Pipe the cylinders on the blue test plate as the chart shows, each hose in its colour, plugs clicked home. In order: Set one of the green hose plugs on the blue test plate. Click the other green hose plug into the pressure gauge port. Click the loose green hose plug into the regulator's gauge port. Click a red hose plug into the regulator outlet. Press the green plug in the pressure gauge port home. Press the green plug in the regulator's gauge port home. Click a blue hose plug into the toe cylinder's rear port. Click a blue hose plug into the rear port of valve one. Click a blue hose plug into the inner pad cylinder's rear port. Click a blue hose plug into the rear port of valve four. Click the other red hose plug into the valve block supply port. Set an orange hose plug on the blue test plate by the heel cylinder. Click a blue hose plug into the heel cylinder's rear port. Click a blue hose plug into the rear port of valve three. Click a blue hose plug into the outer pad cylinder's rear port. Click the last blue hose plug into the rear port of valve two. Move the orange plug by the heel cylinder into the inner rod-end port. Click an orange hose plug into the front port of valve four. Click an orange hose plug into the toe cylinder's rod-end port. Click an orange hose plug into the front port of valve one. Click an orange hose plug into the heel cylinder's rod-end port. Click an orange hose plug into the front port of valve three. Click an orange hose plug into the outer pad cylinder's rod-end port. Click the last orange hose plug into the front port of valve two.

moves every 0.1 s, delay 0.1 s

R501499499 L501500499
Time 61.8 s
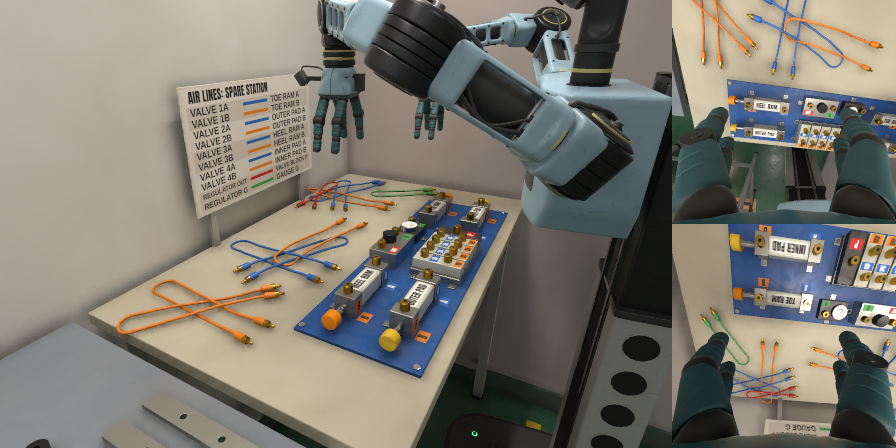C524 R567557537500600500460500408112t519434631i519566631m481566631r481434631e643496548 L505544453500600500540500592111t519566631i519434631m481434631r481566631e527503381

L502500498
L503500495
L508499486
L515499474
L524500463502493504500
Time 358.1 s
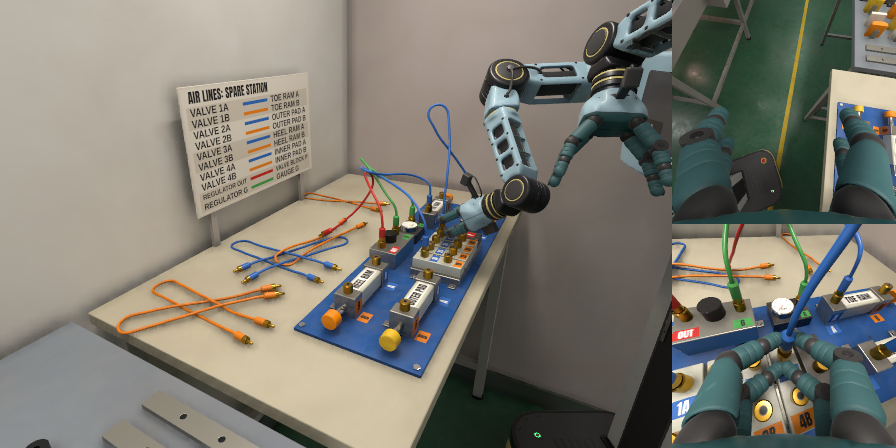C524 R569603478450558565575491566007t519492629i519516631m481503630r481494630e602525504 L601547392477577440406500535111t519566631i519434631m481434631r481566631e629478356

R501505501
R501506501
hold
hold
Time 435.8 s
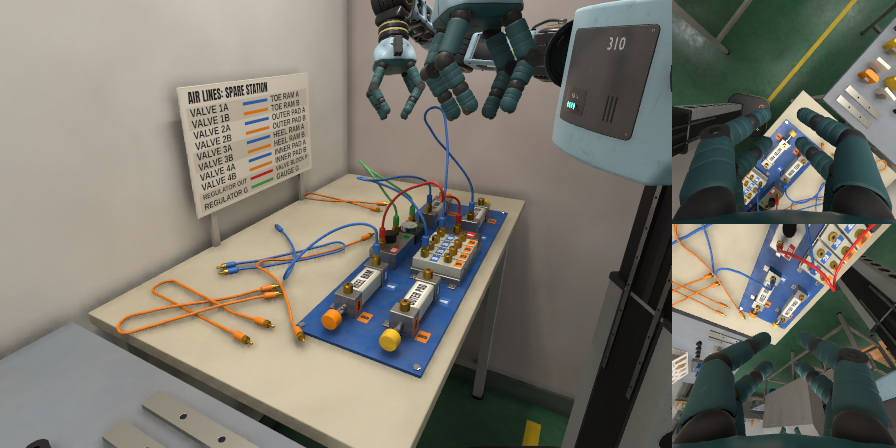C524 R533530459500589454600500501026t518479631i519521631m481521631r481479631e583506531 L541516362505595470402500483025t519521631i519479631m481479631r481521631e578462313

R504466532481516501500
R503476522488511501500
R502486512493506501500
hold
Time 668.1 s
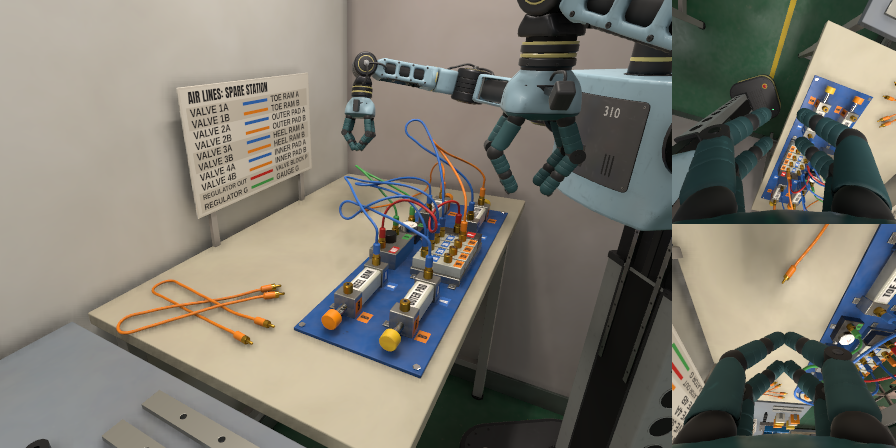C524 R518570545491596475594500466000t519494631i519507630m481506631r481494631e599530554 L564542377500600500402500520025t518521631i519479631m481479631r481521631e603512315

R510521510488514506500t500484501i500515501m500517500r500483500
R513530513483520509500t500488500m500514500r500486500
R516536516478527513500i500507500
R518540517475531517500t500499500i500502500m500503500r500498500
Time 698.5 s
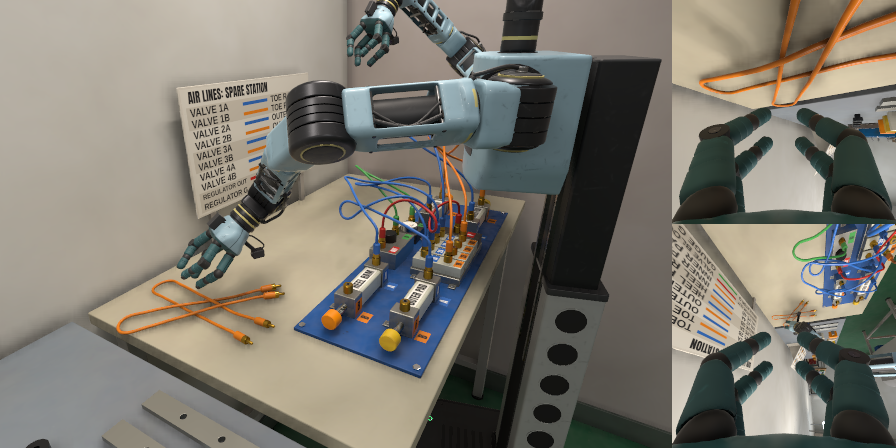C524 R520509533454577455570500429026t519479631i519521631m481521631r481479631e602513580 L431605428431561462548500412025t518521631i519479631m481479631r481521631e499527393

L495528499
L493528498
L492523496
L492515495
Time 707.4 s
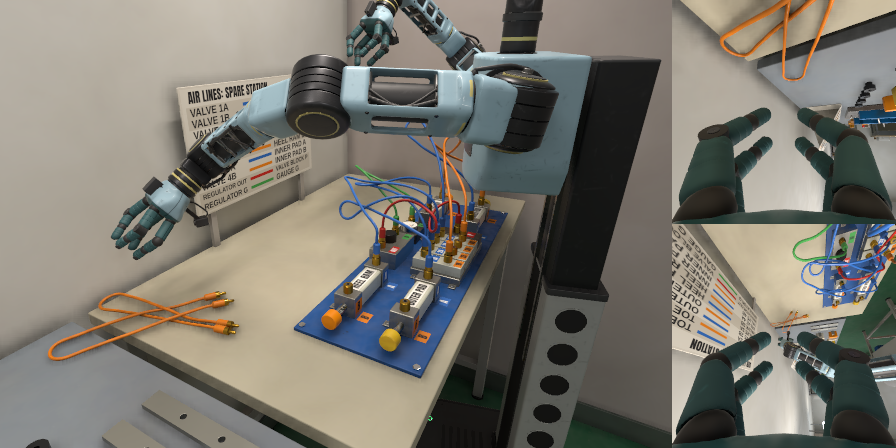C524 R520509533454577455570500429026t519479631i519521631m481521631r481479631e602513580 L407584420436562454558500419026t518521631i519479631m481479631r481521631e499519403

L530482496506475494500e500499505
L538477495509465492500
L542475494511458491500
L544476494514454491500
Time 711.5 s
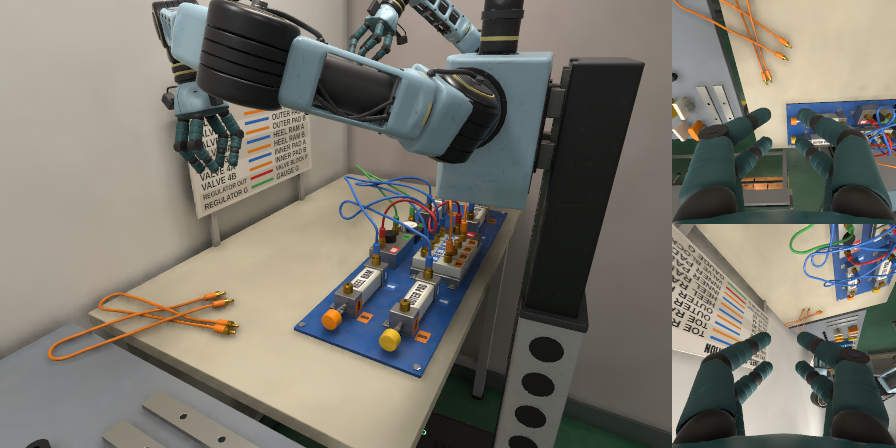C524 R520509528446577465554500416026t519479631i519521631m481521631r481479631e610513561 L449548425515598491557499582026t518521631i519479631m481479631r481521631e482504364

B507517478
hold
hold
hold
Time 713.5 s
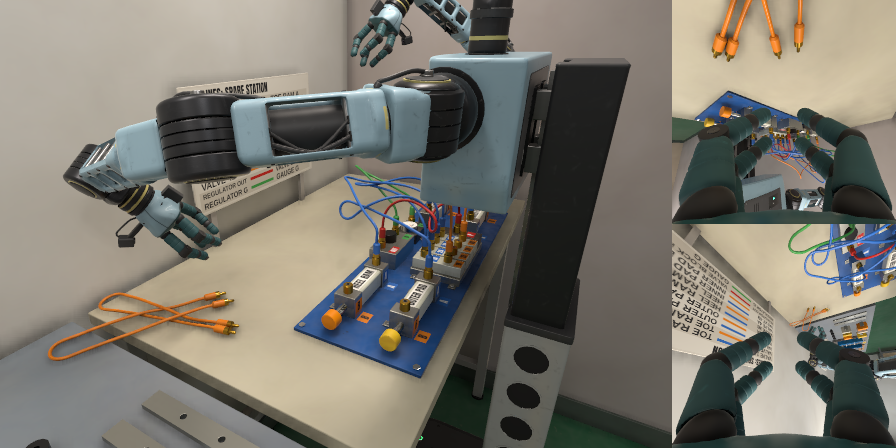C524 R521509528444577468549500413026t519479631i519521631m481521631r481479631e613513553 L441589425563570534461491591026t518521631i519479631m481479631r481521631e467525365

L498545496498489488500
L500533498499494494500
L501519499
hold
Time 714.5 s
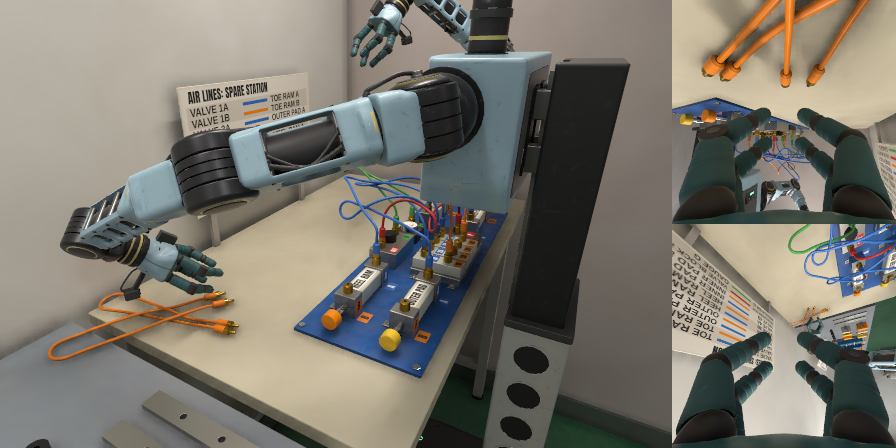C524 R521509528444577468549500413026t519479631i519521631m481521631r481479631e613513553 L440604424567561541448500585026t518521631i519479631m481479631r481521631e466538374

L504509502500501501500t500496499i500506498m500506498r500494498
L506515504t500487495i500520492m500520491r500480491
L507521505t500505502i500493503m500493503r500508503
L508526505t500505503
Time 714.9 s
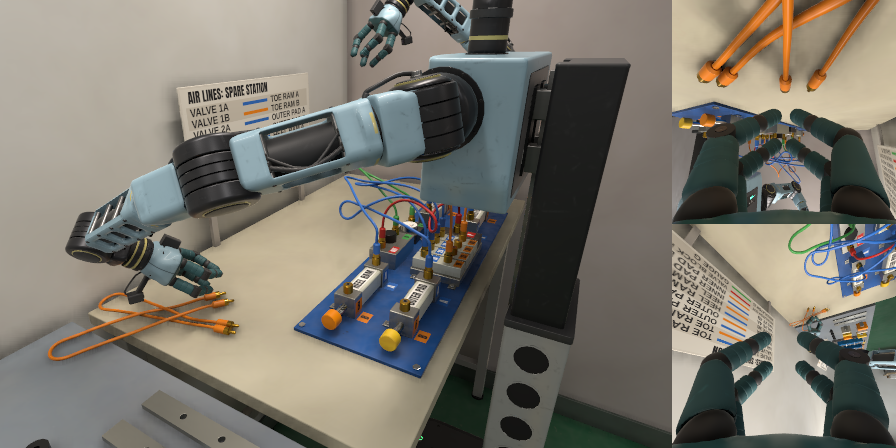C524 R521509528444577468549500413026t519479631i519521631m481521631r481479631e613513553 L441608425567562541448500586002t518511628i519493626m481493626r481507626e466539375

L507526504500501500500
L505522502
L503515501i500497501m500497501
L502510500
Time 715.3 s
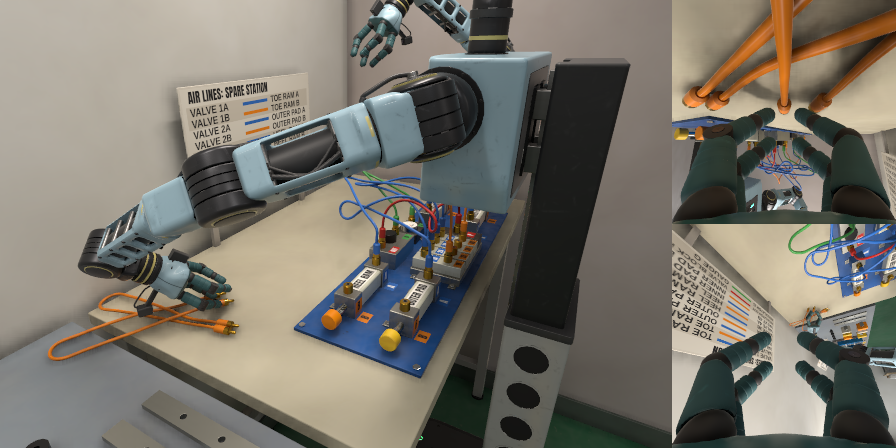C524 R521509528444577468549500413026t519479631i519521631m481521631r481479631e613513553 L442616427568561540449500586019t518518631i519483630m481483631r481518631e467544379

L501505500
hold
hold
hold
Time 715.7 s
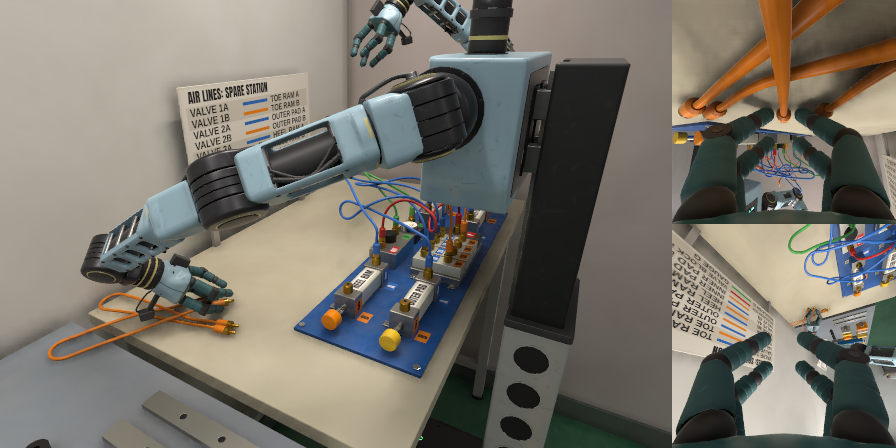C524 R521509528444577468549500413026t519479631i519521631m481521631r481479631e613513553 L442618427568561540449500586020t518519631i519482631m481482631r481518631e467546381

hold
hold
Lt500500499
L501499500
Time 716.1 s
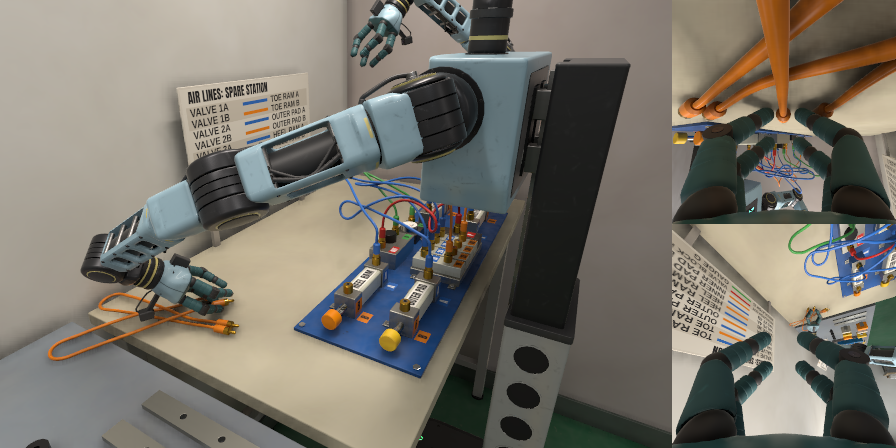C524 R521509528444577468549500413026t519479631i519521631m481521631r481479631e613513553 L442618427568562540449500586020t518519631i519482631m481482631r481518631e467546381

hold
L502499500
hold
Lt500500501
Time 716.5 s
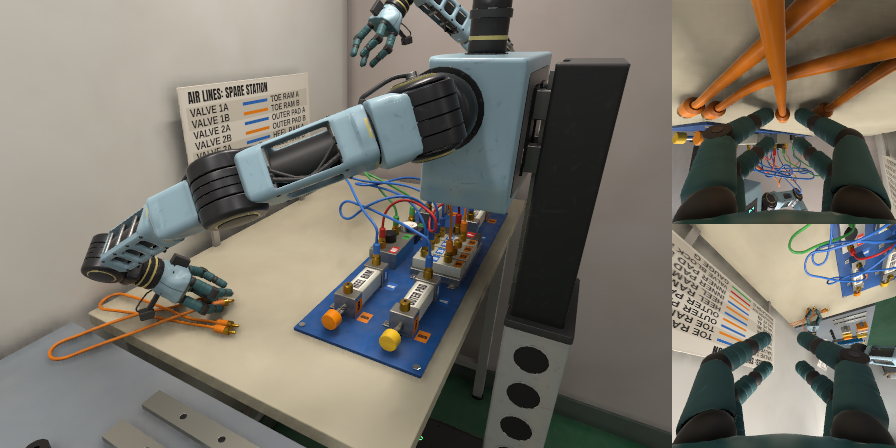C524 R521509528444577468549500413026t519479631i519521631m481521631r481479631e613513553 L442618427568562540449500586020t518518630i519482631m481482631r481518631e467546381

hold
hold
L501501499t500495500i500504500m500505500r500496500
L502502499t500494500
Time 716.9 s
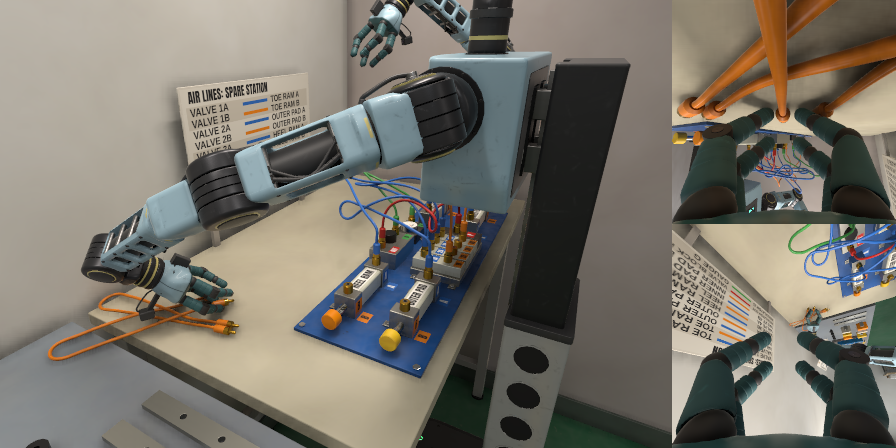C524 R521509528444577468549500413026t519479631i519521631m481521631r481479631e613513553 L442618427568562540449500586020t518518631i519482631m481482631r481518631e467546381

L502502499i500505500m500505500r500496500
Lt500494500i500505500m500505500r500496500
Lt500499500i500500501m500505500r500496500
Lm500505500r500496500
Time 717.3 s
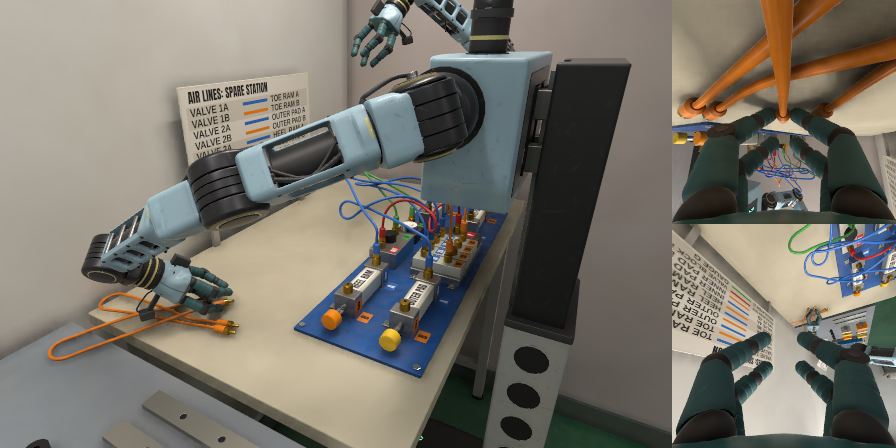C524 R522509528444577468549500413026t519479631i519521631m481521631r481479631e613513553 L443618427568562540449500586012t518513632i519485631m481488631r481514631e467546381

Li500499500m500505500r500496500
Lm500505500r500496500
Lm500505500r500496500
Lr500496500
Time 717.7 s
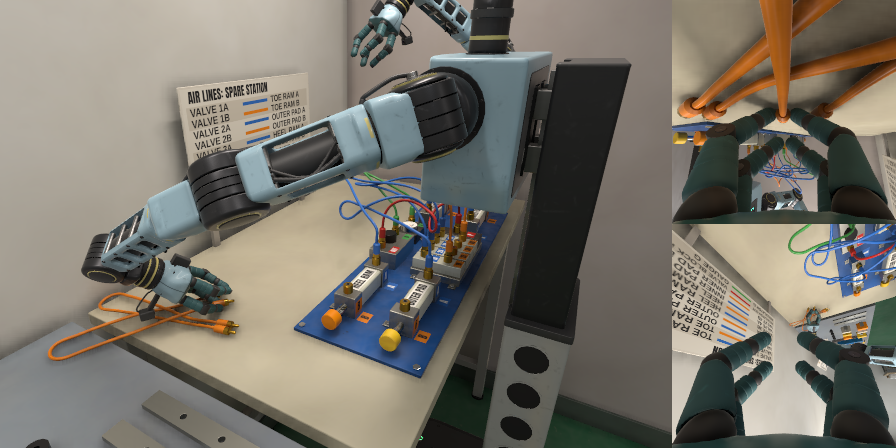C524 R522509528444577468549500413026t519479631i519521631m481521631r481479631e613513553 L443618427568562540449500586012t518513632i519484631m481493631r481509631e467546381

Lr500495500
Lt500487494i500518492m500518490r500483491
L501499499t500475486i500535479m500534474r500467476
L501496499t501468478i500546464m500543458r500458460
L501492499t501470480i500545464m500542459r500459462
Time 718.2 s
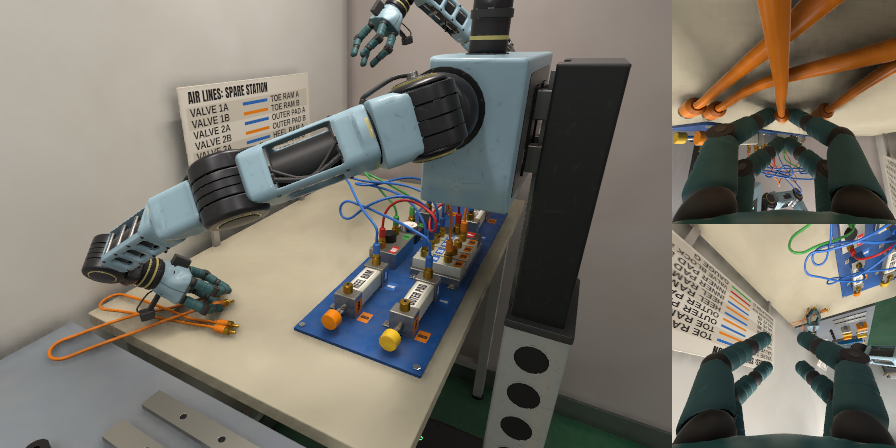C524 R522509528444577468549500413026t519479631i519521631m481521631r481479631e613513553 L443618427568562540449500586009t518510630i519485630m481496631r481506631e467546381

L501488499t500475485i500540472m500537468r500464470
L502486499t500481490i500534480m500531477r500471479
L502485499t500486494i500526487m500524485r500478486
Lt500487495i500524488m500522486r500480488
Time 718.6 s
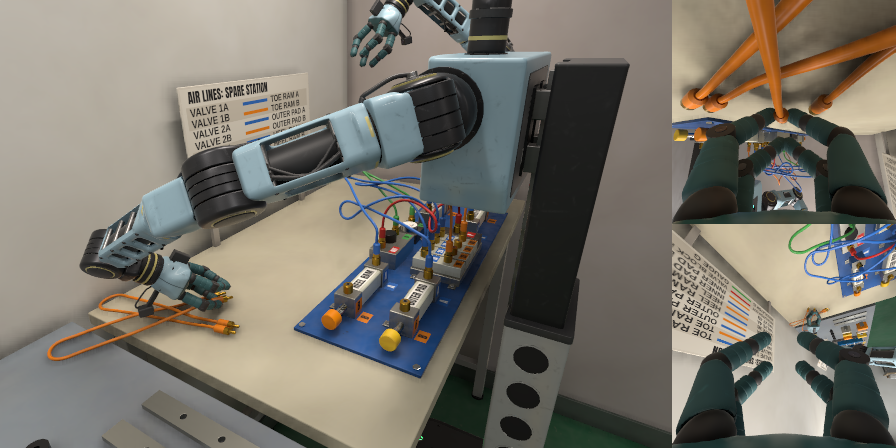C524 R521509528444577468549500413026t519479631i519521631m481521631r481479631e613513553 L443615427568562540449500586008t518509629i519485630m481496631r481505630e467544378

L501494499r500479487
hold
hold
hold
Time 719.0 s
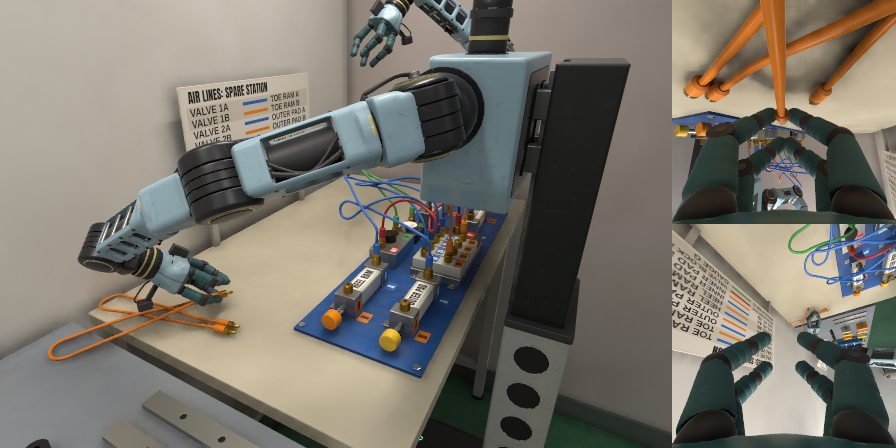C524 R521509528444577468549500413026t519479631i519521631m481521631r481479631e613513553 L443612427568562540449500586009t518510630i519485630m481496631r481506630e467542376

hold
L501497499
L501491500
L501476500
L500458499e498474483
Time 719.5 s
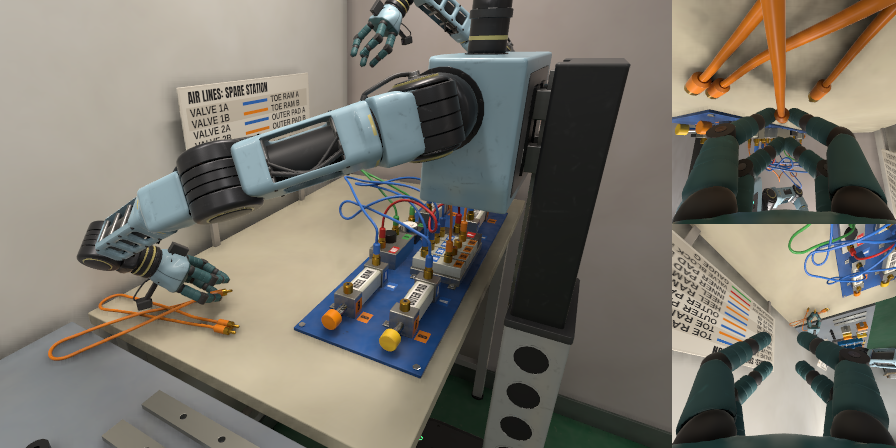C524 R521509528444577468549500413026t519479631i519521631m481521631r481479631e613513553 L443611427568562540449500586009t518510630i519485630m481496631r481506630e467542376

L497436499e499465479
L494418499500500500500t500485492i501527486m500525484r500477485e500460480
L492407499500501501500t500481490i500531482m500529479r500472481
L491404499498503503500t500478488i500535478m500533475r500468477
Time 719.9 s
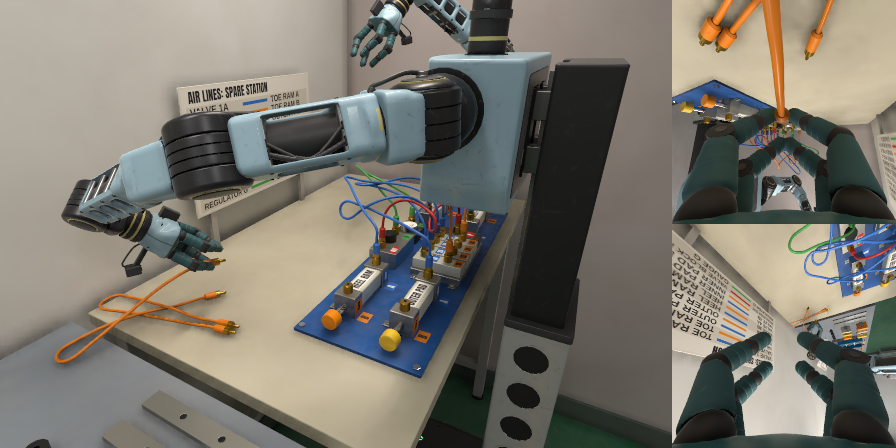C524 R521509528444577468549500413026t519479631i519521631m481521631r481479631e613513553 L441590427567562540449500586008t518510630i519485630m481496631r481506630e466531369

L494410500494510511500t500476486i500539473m500536470r500465472
L497418500489518522500t500473483i500542468m500539465r500462467
L501428500487525531500t500471480i500545463m500541460r500460462
L502435499487529537500e508453504
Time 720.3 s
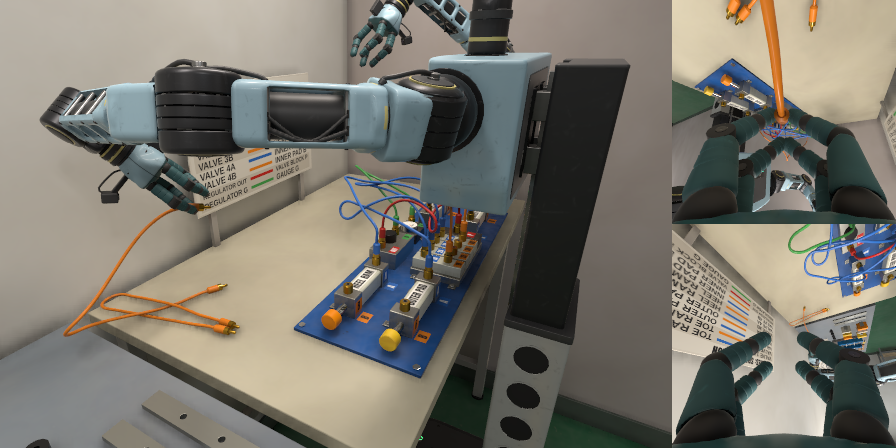C524 R521509528444577468549500413026t519479631i519521631m481521631r481479631e613513553 L438562427560575528460499592007t518510630i519486630m481496630r481505630e467518366

L504441497489531541500t500471481
L504445494492531543500r500460463
L504448492496531544500
L504450490500531544500
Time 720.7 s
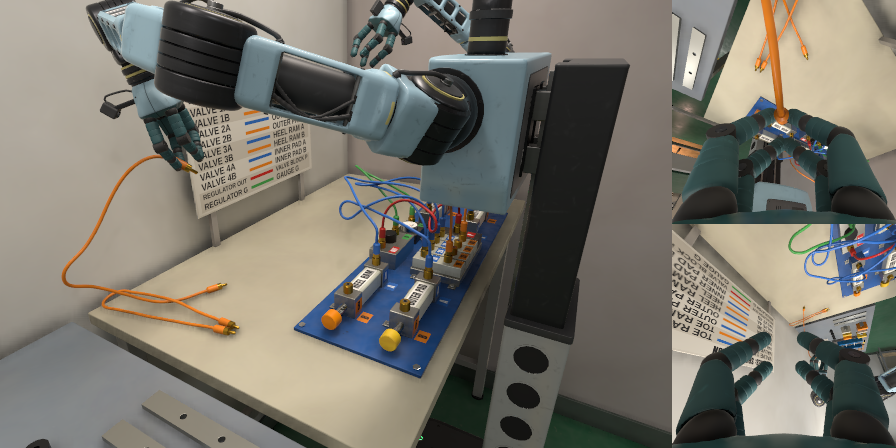C524 R522509529444577468549500413026t519479631i519521631m481521631r481479631e613513553 L438543425525597503494499600007t518509629i519486630m481496630r481505630e471504365

L503451488505532543500t501474484i500543467m500539464r500462467
L503452486508532542500t501479488i501537474m500534472r500468475
L502451484512531541500t500484492i501531482m500528481r500474483
L501450484515530539500t500483492i501532481m500529480r500473482
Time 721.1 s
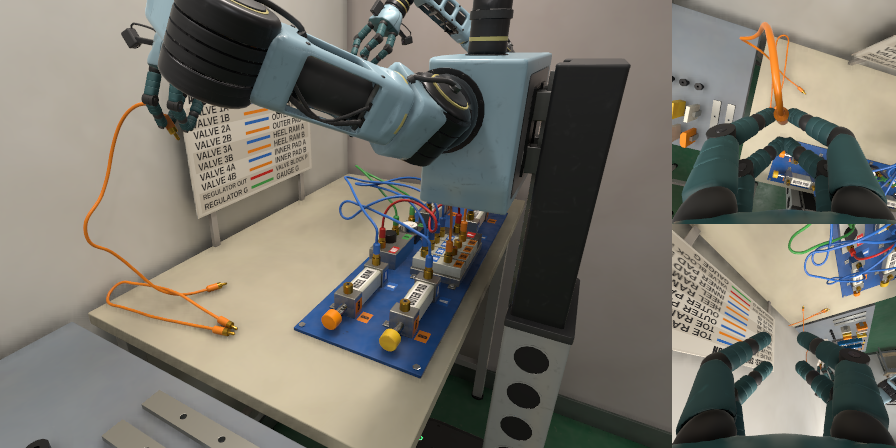C524 R522509529444577468549499413026t519479631i519521631m481521631r481479631e613513553 L438527422477597508530499595007t519510630i519486630m481496631r481505630e477501353

L499447483519530537500t500480489i501536477m500533475r500469477
L499442485520528533500t500476486i501539472m500536470r500465472
L502432493517521525500t500473484i501542468m500539465r500462468
L508425506512514516500t500471481i501545463m500541460r500460463e504484502
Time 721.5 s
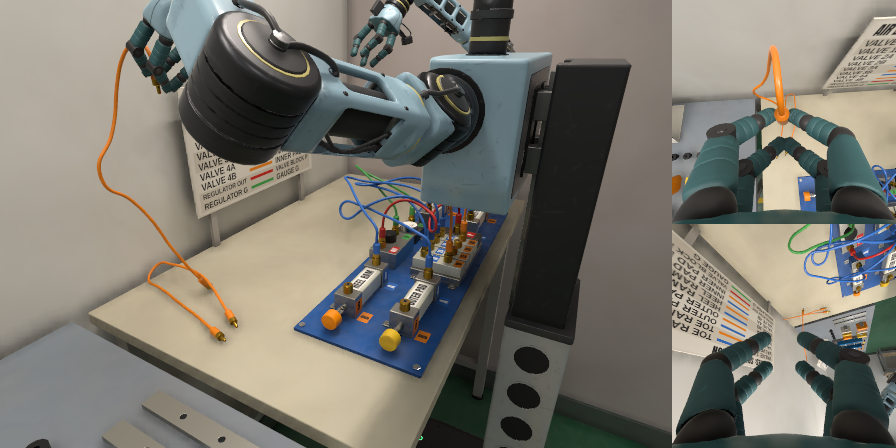C524 R522509528444577468549500413026t519479631i519521631m481521631r481479631e613513553 L437509417448576540560500580008t518510630i519486630m481496631r481505630e486510338

L519434533506507508500
L530451558
L536474575
L537491579
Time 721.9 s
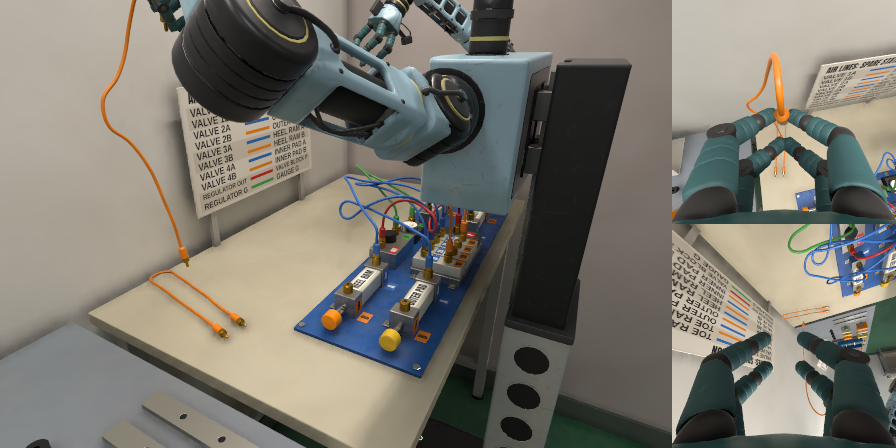C524 R521509528444577468549500413026t519479631i519521631m481521631r481479631e613513553 L443489429445567549567501574007t518510630i519486630m481496630r481505630e486502342

L534500571e492464542
L529504560e495470538
L524504548e498476533
L519504539
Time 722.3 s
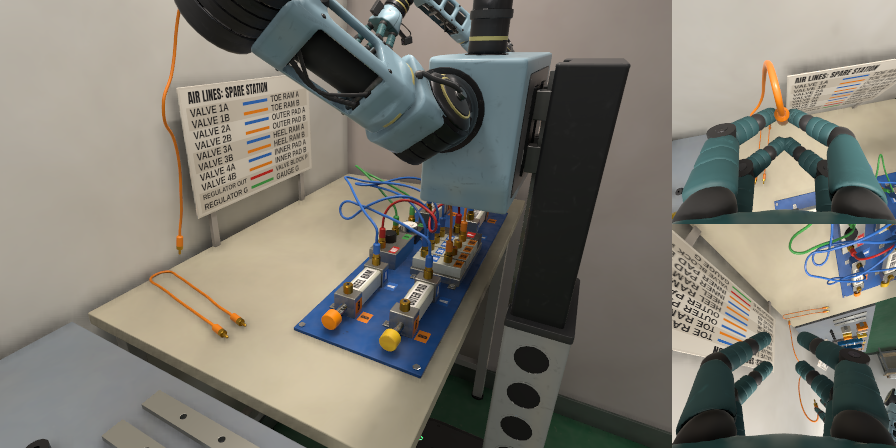C524 R521509529444577468549500413026t519479631i519521631m481521631r481479631e613513553 L453488452445567549567501574007t518510630i519486630m481496630r481505630e483488356

L515503530
L511502522
L507501514t500474484i501543466m500539464r500462467
L505501508t500479489i501537474m500534473r500467475
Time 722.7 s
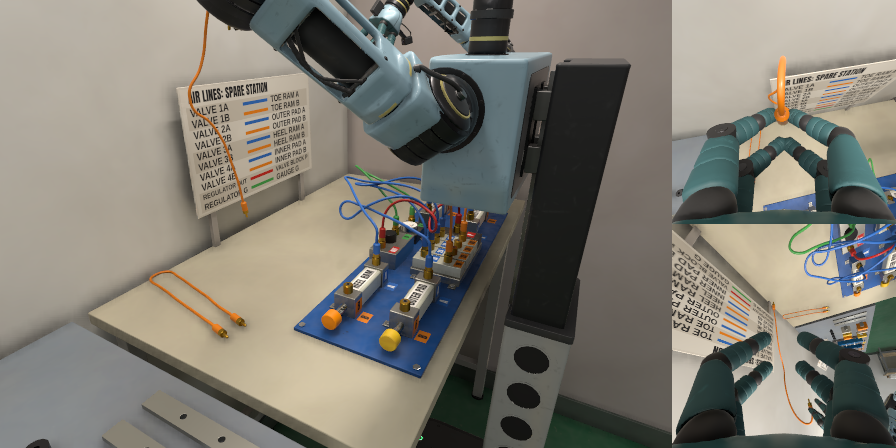C524 R522509529444577468549500413026t519479631i519521631m481521631r481479631e613513553 L458489462445567549567501574007t518510630i519486630m481496630r481505630e482483365

Lt500484493i501531482m500527481r500474483
R501499498 Lt501488495i501525486m500522486r500480487
Li501525487r500479488
hold
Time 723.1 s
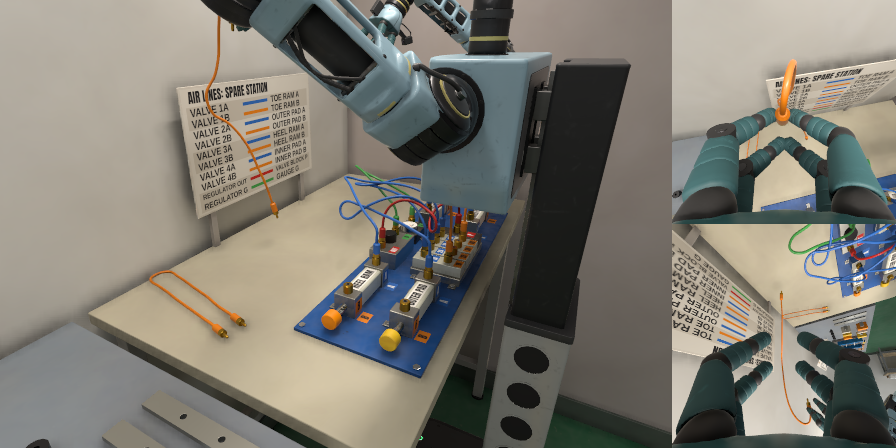C524 R522509529444577468549500413026t519479631i519521631m481521631r481479631e613513553 L459489464445567549567501574008t518511630i519486630m481496631r481506630e482482367

hold
hold
hold
L500499498
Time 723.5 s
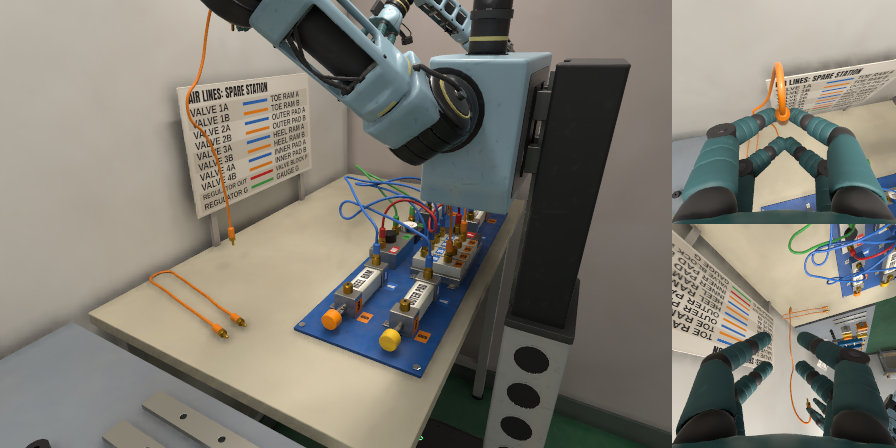C524 R522509529444577468549500413026t519479631i519521631m481521631r481479631e613513553 L459489464445567550567501574008t519511630i519486630m481496631r481506630e482482367

hold
hold
L501500498
hold
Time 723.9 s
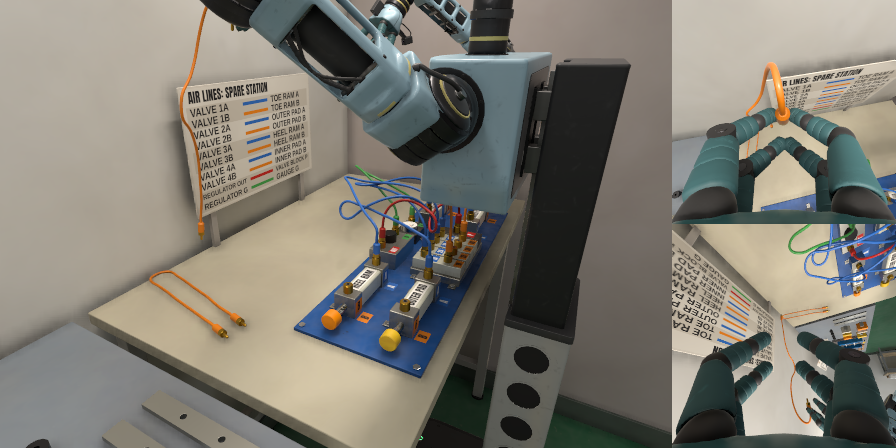C524 R522509529444577468549500413026t519479631i519521631m481521631r481479631e613513553 L458489464445567550567500574008t519511630i519486630m481496631r481506630e482482367

hold
hold
hold
Li501525486
